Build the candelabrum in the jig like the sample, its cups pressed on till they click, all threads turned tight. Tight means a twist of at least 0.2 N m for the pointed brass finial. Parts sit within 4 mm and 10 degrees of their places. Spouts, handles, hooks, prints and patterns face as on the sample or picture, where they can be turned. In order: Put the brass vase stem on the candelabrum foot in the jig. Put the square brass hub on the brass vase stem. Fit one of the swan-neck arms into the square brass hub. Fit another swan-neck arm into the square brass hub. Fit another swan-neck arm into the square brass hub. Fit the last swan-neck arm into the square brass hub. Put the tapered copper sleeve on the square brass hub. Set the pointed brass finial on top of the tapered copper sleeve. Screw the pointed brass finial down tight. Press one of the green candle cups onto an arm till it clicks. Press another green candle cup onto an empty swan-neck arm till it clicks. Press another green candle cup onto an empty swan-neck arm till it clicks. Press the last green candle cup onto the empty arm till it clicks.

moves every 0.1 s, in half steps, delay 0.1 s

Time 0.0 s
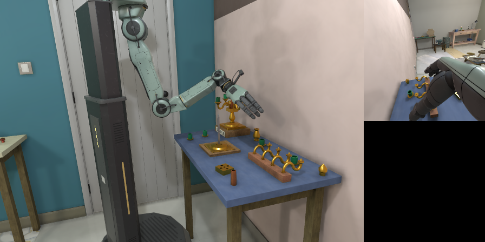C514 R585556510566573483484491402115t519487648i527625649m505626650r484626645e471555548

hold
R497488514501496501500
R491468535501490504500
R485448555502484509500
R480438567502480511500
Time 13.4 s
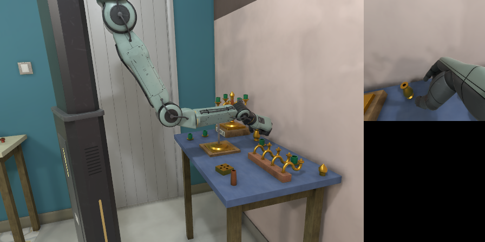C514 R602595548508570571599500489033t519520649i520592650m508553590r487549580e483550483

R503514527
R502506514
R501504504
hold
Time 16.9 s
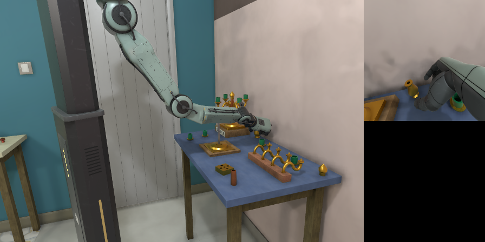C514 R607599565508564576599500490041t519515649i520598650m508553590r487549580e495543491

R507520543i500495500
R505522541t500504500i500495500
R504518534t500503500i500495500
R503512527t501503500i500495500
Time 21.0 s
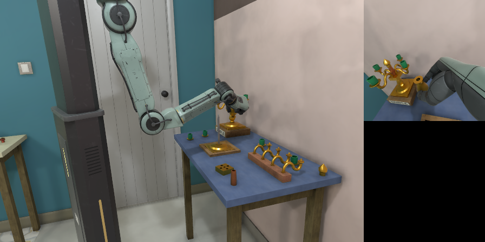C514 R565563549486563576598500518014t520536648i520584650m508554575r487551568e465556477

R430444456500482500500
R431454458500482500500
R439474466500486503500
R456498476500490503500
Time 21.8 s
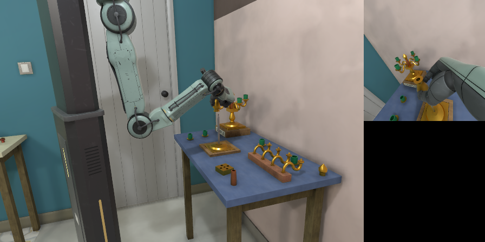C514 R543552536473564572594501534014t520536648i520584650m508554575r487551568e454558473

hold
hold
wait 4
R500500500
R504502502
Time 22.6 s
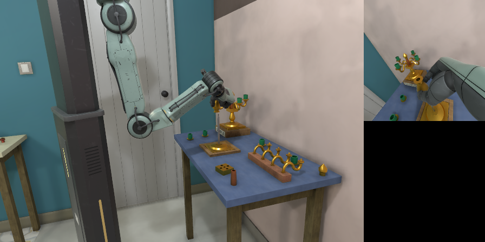C514 R543553536473564572594501535014t520536648i520584650m508554575r487551568e454558473

R507504502
R504506502500502500500
R503506503
R501506501
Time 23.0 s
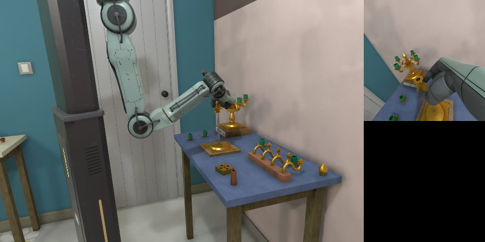C514 R544554536473564572594501534014t520536648i520584650m508554575r487551568e455558473

R500506500501500499500
R500508500
R500508500
R500508500
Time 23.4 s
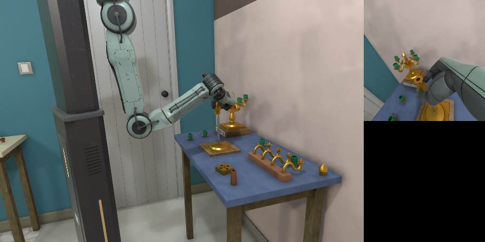C514 R544556537473564572594501534014t520536648i520584650m508554575r487551568e454558473

R500506500
hold
hold
R499528499
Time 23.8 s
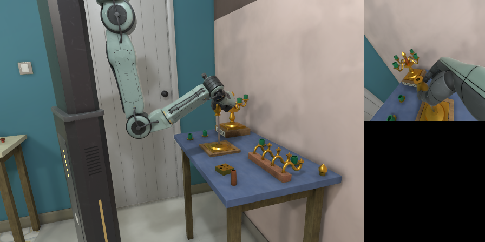C514 R544557537474564572594501534014t519536648i520584650m508554575r487551568e453558473

R499558499
R499580499t504521493r500501500
R499592499t505521494i503478494
R496600501
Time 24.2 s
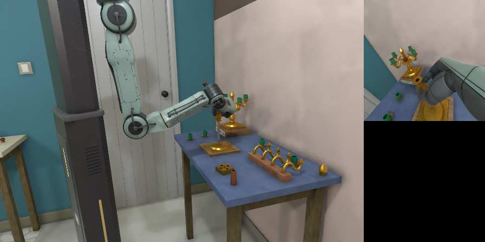C514 R544567536474564572594500534012t520538648i520585650m508554575r487551568e450558472

R496596504
R494588503t501520494
R496576501499500501500
R497554503
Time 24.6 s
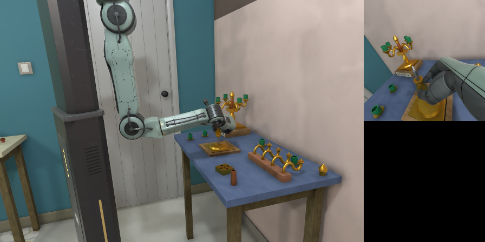C514 R544588536473564573594501534012t522538648i520585650m508554575r487552568e446558472

R497532503
R497512500
hold
hold
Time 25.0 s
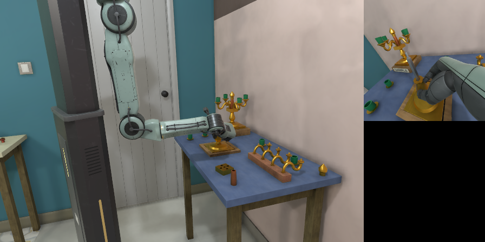C514 R544596536473564572594501534012t521538648i520585650m508554575r487552568e447558472

R499500501t500515495i502482496
R499498501t500505499i501494499
Rt500499500i500501500
hold
Rt501499500
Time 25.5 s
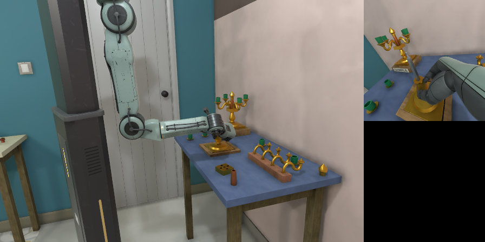C514 R544596536473564572594501534014t521537649i519586650m508554575r487552568e447558472

Ri500500499
Rt500497500i500502500
Rt499491500i500507500m500499504r500499503
Rt499488500m500498508r500499506
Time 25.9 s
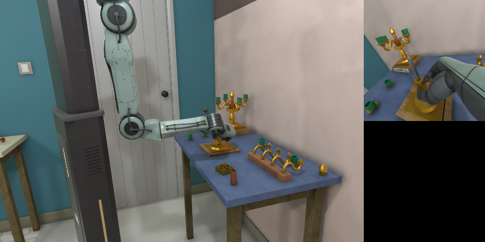C514 R544596536473564572594501534017t521535649i519588650m508554576r487552568e446558472

Rt499491500i500503500m500498509r500499506
R503494492t499495500m500499508r500499506
R510478472t499494500i500502500m500500506r500498505
R514468447499500499500t499492500i500506500r500498505
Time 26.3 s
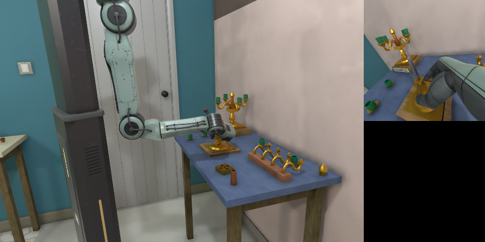C514 R544596536473564572594501534029t520525649i519593650m508552585r487550575e447558472

R512474421496498498500t500490500i500509500
R505488405493494498500t500489500i500511500m500500501
R501502398492492497500t500489500i500511500
R499512398490494495500t500490500i500509500
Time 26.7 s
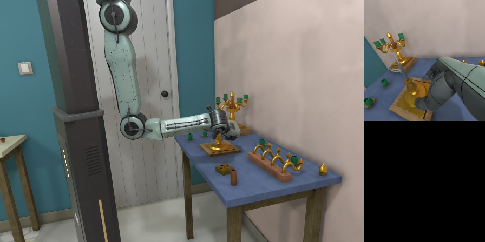C514 R546590520473566570594501535044t519514649i519602650m508552589r487548579e449558472

R499514398489494497500i500504500
R500510397489494497500
R503506397490494495500i500498500
R503502397492496497500
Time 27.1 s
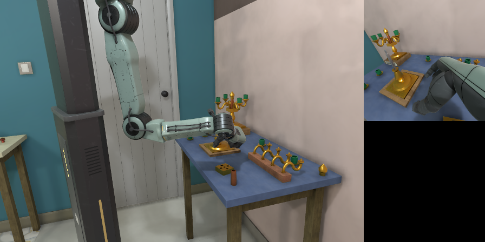C514 R546593497473572564592500539058t519504649i519610650m508552589r487548579e453558469

R502500395490496498500
R501500398490494498500
R498508404492494497500
R493518422492496497500
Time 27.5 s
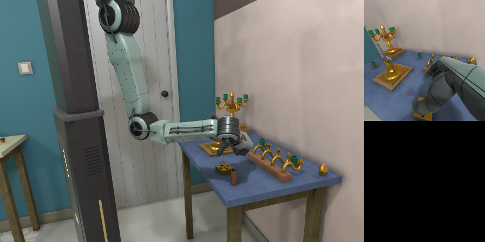C514 R547593471473577559591500542057t519504649i519609650m508552589r487548579e462556462

R489530461
R487534495
R491524508
R495510507
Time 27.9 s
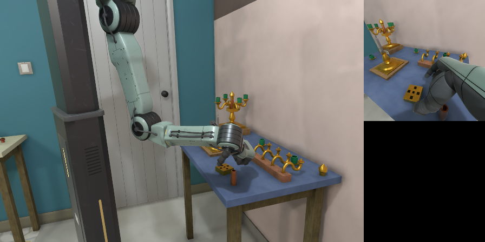C514 R545599463473578556590500543057t519504649i519609650m508552589r487548579e462556461

R499504501
R500502500
hold
hold
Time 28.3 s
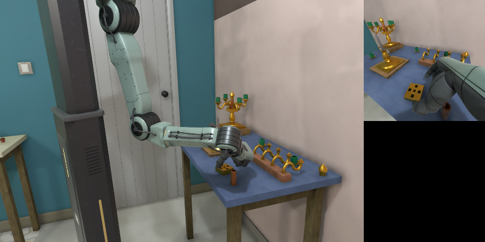C514 R544601464473578556590500543057t519504649i519609650m508552589r487548579e461556462

hold
hold
hold
R497514511499498499500t500504500i500497500
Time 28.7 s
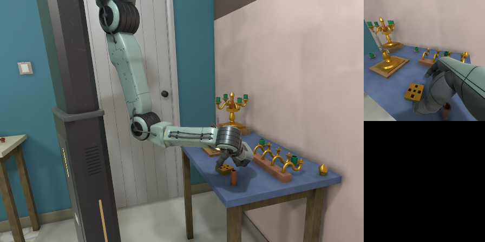C514 R544601464473579556590500543057t519504649i519609650m508552589r487548579e461556462

R492528524499496499500t500505500i500496500
R486536529499496501500t500505500i500496500
R488536528t500505500i500496500
R489532524500498500500t500505500i500496500
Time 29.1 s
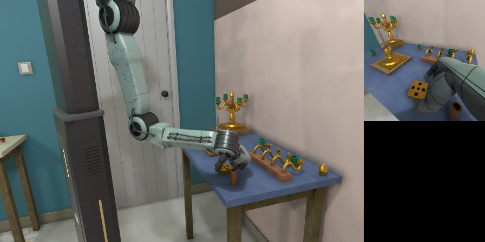C514 R542607469472579554589501545050t519509649i519604650m508552589r487548579e460557463

R492526518t500504500i500496500
R495512510t500504500i500495500
Rt500504500i500495500
R500500500t500504500i500495500
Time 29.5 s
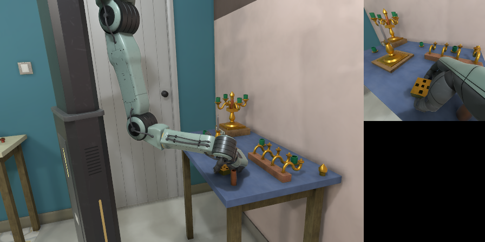C514 R541611472471579554589501546042t519514649i519599650m508552589r487548579e458557465

Rt500504500i500495500
Rt500504500i500495500
Rt500504500i500495500
Rt500504500i500495500
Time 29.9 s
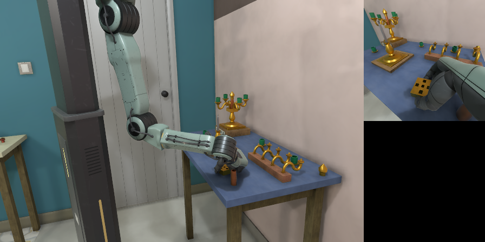C514 R541611472472579554589500546034t519519649i519593650m508552589r487548579e458557465

Rt500499500i500499500
Rt501513498i502486498m500500498r500500499
Rt502528494i504471493m500500496r500500496
Rt504539489i506461488
Rt503538490m500500496r500500496
Rt503539489i505461488m500500496r500500497
Ri505461488m500500496r500500497
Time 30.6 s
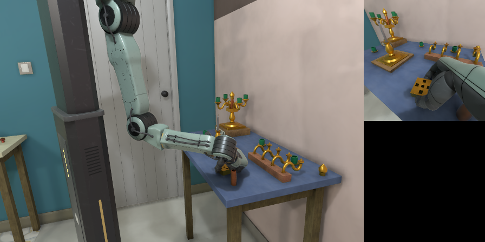C514 R541611472471579554589501546031t520522648i520590650m508552585r487548575e458557465

R500496500m500500496r500501497
R500480503
R501456510m500500496r500501497
R503436530500502500500
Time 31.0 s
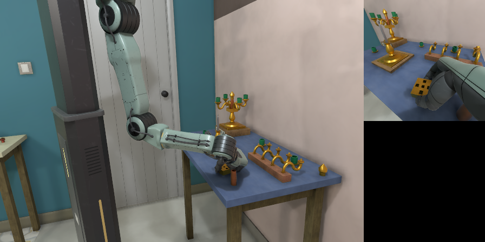C514 R541609473472579554589501546031t518521648i519590650m508552580r487549571e457557466

R505422550500504500500t506539489m500501497r500501497
R506418565500506500500
R506420571500506500500
R505424574503508500500m500501499r500501499
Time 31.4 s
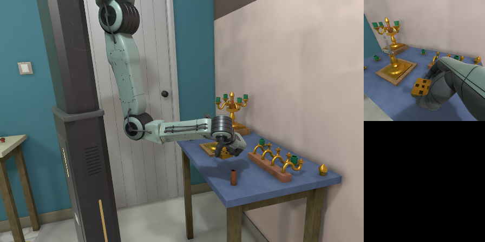C514 R542594483473580554590501543031t518521648i519590650m508553576r487550568e453558469

R507426575503508500500
R505426577503508500500
R505424577503508500500
R504428575501508501500
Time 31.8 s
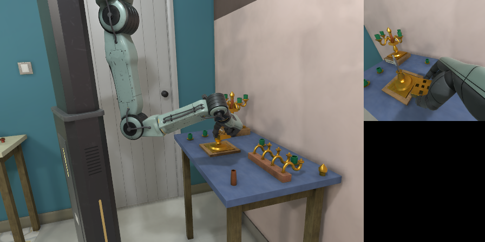C514 R543576502476579556593501537032t519521649i519590650m508554575r487551567e449558471

R502428577503510500500
R501432581503510500500
R499438585503508500500
R499450585503508500500
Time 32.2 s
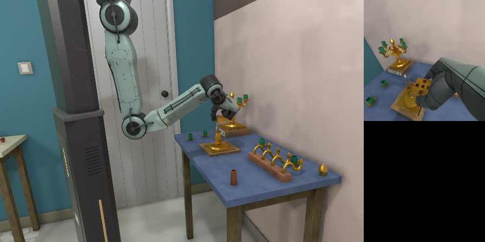C514 R544563518479579557595502531032t519521649i519590650m508554575r487551567e450558472

R499464582503508500500
R499488564503506500500
R501508543503504500500
R501514518
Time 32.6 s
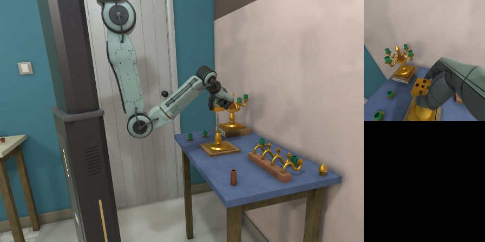C514 R543557537482578559597502526032t519521649i519590650m508554575r487551567e453558474

R501510504
hold
R500500497
hold
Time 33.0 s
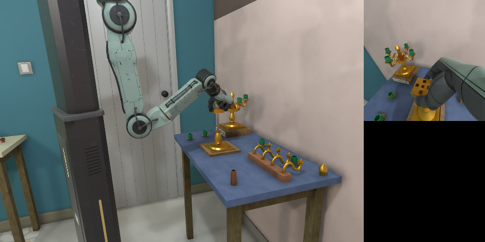C514 R544559538482578560597502526032t519521649i519590650m508554575r487551567e452558474

hold
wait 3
R501498499499502499500
R503502500496502498500
R501504501
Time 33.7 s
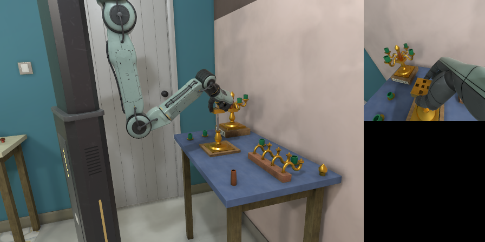C514 R544560538484579559597502525032t519521649i519590650m508554575r487551567e452558474

R501506501
R501506501
R500506500
R499506499
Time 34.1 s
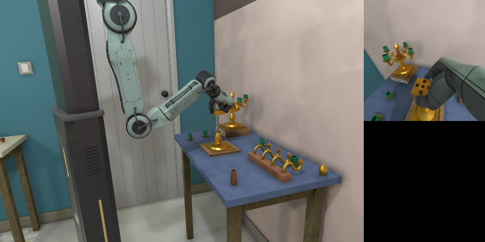C514 R545562539484579559597502525032t519521649i519590650m508554575r487551567e452558474

R499508499
R501508499
R501508499
R499506499
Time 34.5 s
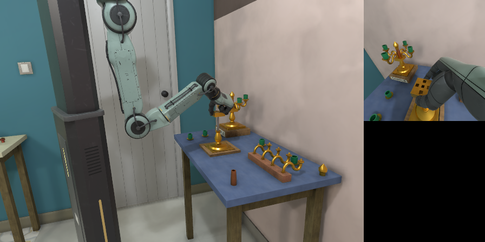C514 R545565539484579559597502525032t519521649i519590650m508554575r487551567e450558473

R499506499
R499506499499500499500
R499508499
R500506500
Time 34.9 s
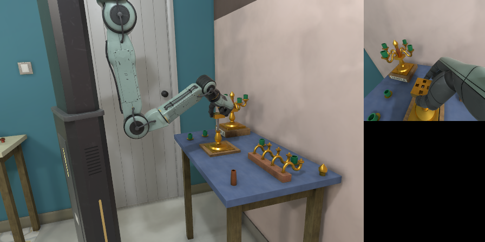C514 R544566539484580558597501525032t519521649i519590650m508554575r487551567e450558473

hold
R500496497
hold
hold
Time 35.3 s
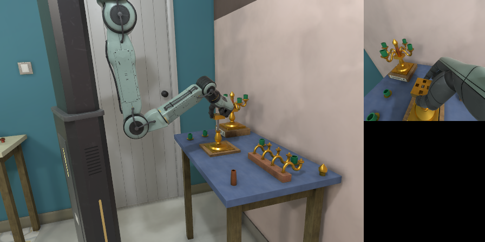C514 R545567539484580558597501525032t519521649i519590650m508554575r487551567e449558473

hold
hold
R499494499
hold
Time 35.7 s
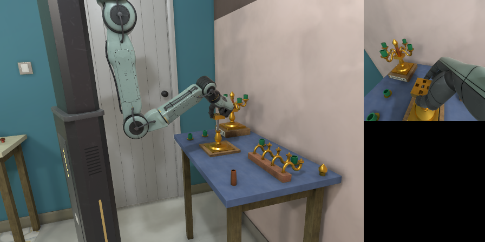C514 R545567539484580558597501525032t519521649i519590650m508554575r487551567e449558473

hold
hold
R500522497500498500500
R500548497501494501500
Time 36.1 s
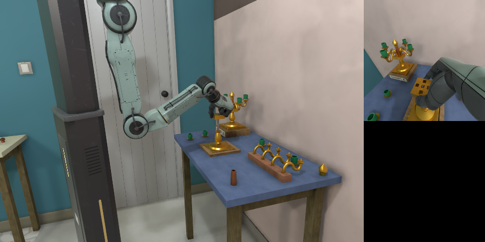C514 R545568539484580558597501525032t519521649i519590650m508554575r487551567e449558473

R499562499501492501500
R500562500500492500500
R500548497500494500500
R500528497500496500500
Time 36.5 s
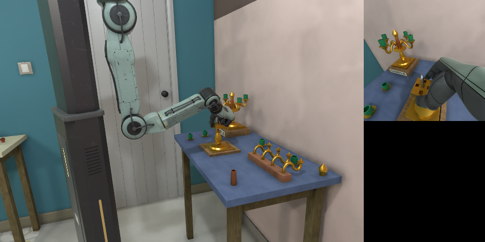C514 R545581539480579558595502530032t519521649i519590650m508554575r487551567e447558472

R499512499
hold
hold
hold
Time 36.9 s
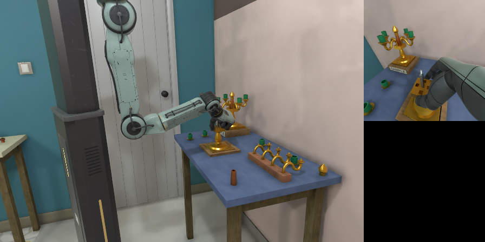C514 R545584539479579557595502532032t519521649i519590650m508554575r487551567e447558472

R499498499t505536491i505467493
Rt503521497i502487499m500499502r500500501
R499498499t502499503i501504503m500499506r500499504
Rt501478502i500526500m500499510r500499506
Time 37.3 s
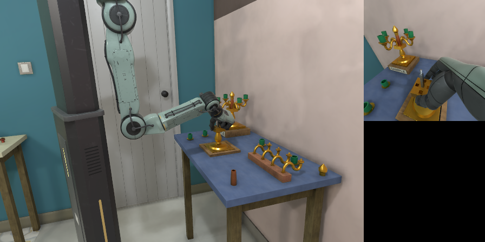C514 R544584539479579557595502532032t519522649i519592651m508553577r487551568e447558472

Rt500472499i500532497m500499511r500499506
Rt500475498m500500507r500499507
Rt500483496m500500504r500499506
Rt500491498i501503499r500499505
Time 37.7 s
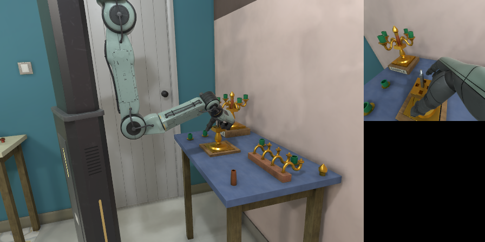C514 R544584539479579557595502532075t520493649i519624649m508552588r487549576e447558472

hold
hold
hold
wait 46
R506478483t500502501i500492502
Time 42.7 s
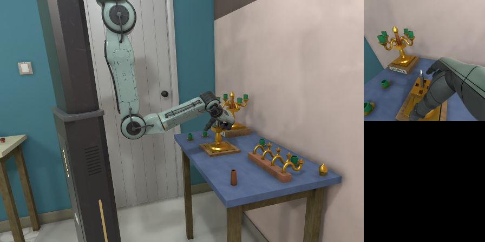C514 R544584539479579557595502532083t520487647i520625648m508552589r487549580e447558472

R514460465497504500500t500506501i500488502
R530462450489518497500t500509501i500487501
R543476441480530496500t500511501i500489500
R549490441475536496500t500509501i500490500
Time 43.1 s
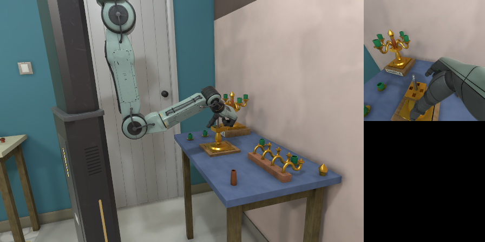C514 R548578532484582556597502525072t520492648i520613650m508552589r487549580e448558472

R550502445472540496500t500506499i500490496
R550506448473542497500t500505498i500489490
R552506450473542500500t500507499i501490485
R553508451472540502500t500508499i502491485
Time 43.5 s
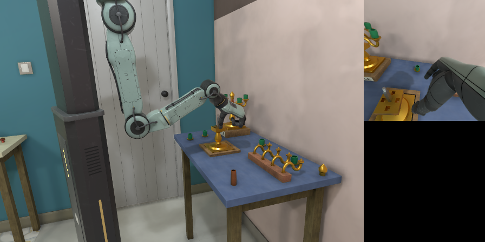C514 R561578517501592539600502492051t520504649i520596643m508552589r487549580e454558474

R554508450472540504500t500509495i502491491
R554510450471542507500t500510487i501491496
R556508449473542509500t502511482i501490499
R554508450474542510500t502510486i501495500
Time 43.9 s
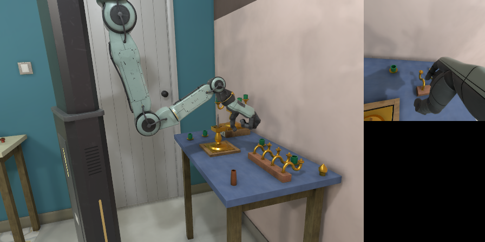C514 R572580506506597521594502465035t520515643i522586631m508552589r487549580e462557477

R553506448475542512500t502510492i501496500
R553506446477542513500t500510497i500498500
R553506446478542517500
R550506448479542519500t500503500
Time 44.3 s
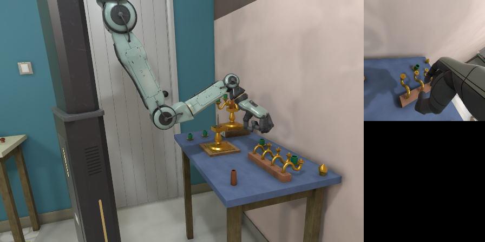C514 R584582494501600503578501437018t522528629i523579631m508552589r487549580e479552483

R549504450481540518500t500501500
R542504454485536516500t500502500
R534506458488532516500t500499500i500499500
R529508460489530515500t500499500i500499500
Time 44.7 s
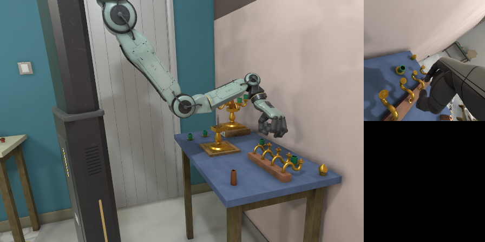C514 R594583482486599492555501416014t522532629i523578631m508552589r487549580e500541487

R525510466492526512500t501500500
R521512470494522511500t501504499i501497499m500500499r500500498
R517514471494520511500t501507498i501494497m500500496r500500496
R511520474495518510500t500501500i500501500m500500501r500499500
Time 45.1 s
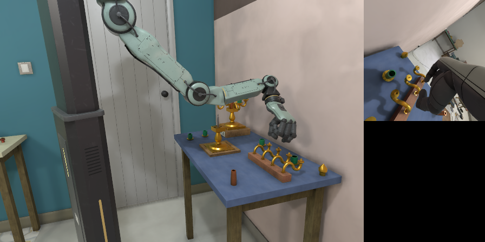C514 R599585474473596490536501407012t523533628i523577630m508552589r487549580e515529488

R504530478497514506500r500500502
R498528486498508504500
R496518496r500500501
R499506499
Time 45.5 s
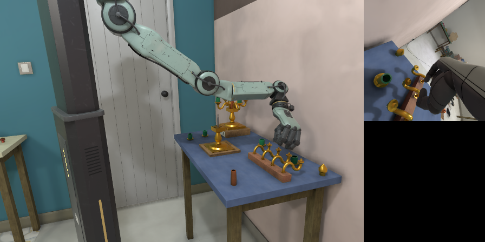C514 R600591469466594491526500403011t523535628i524578630m508552590r487549580e524519487

hold
hold
hold
hold
hold
